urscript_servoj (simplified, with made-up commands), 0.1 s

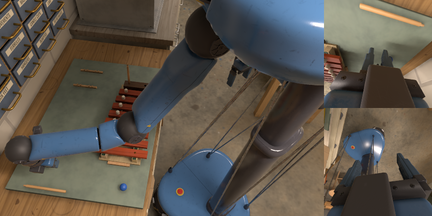R joints 4 -40 142 0 -102 0, 195 -223 127, 0 0 -100, -7 -100 0, 94. L joints 67 25 70 15 -100 74, 323 646 92, 20 -17 -96, 66 75 0, 23. Torso joints 770. Base. Camera -204 588 930, 46 -40 -79, -61 -79 4
right: servoj([0.0624, -0.6947, 2.4699, -0.0023, -1.7730, 0.0086])
right: rq_move(0)
left: servoj([1.1682, 0.4437, 1.2294, 0.2568, -1.7504, 1.2871])
left: rq_move(194)
set_torso([0.770])
set_base([0.000, 0.000, 0.0000])

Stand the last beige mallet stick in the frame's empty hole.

right: servoj([0.0598, -0.6959, 2.4707, -0.0029, -1.7723, 0.0109])
left: servoj([1.1567, 0.5098, 1.1148, 0.1789, -1.7384, 0.9760])
